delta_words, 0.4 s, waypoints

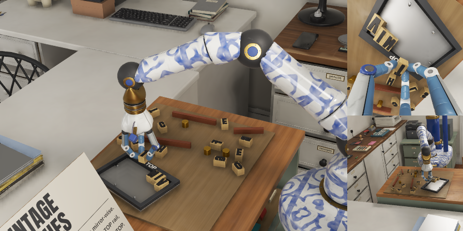R -136 916 1234, 2 100 0, -84 2 54, 19, tips 0 -27 146, 10 7 146, -11 7 147. Base. Camera 988, -2 54 84, 100 5 0

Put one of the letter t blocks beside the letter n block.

R left 16 down 4 near 12 cw 12 tipleft 1 close 15t500506498i500498499m501495499 B500500500
